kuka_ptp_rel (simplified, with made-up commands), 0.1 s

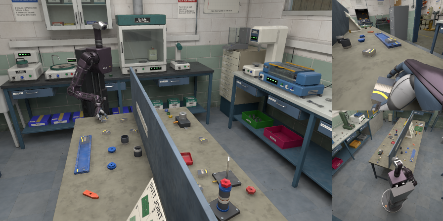R joints -23 25 0 113 -25 -55 124, 388 -342 21, 70 10 -71, 14 -99 0, 40, tips 13 3 105, 13 75 106, 5 36 62, -8 34 55, -18 33 50. Torso joints 782. Base. Camera 1701 -1466 812, -50 77 -40, 84 54 -1

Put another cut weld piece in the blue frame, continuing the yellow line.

GRIP(32.6)
SET_thumb({thumb_x 0.0, thumb_y 0.1, thumb_z -1.0})
SET_index({index_x 0.0, index_y -0.2, index_z -1.0})
